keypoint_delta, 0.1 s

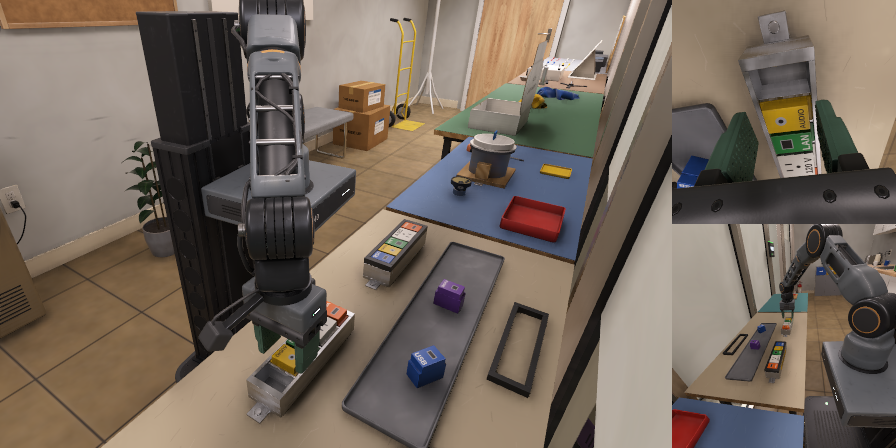R -56 413 389, 1 100 0, -85 1 52, 53. Base. Camera 481, 1 49 87, 100 -2 0

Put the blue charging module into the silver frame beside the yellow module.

R528484502509500508491500492 B500500500
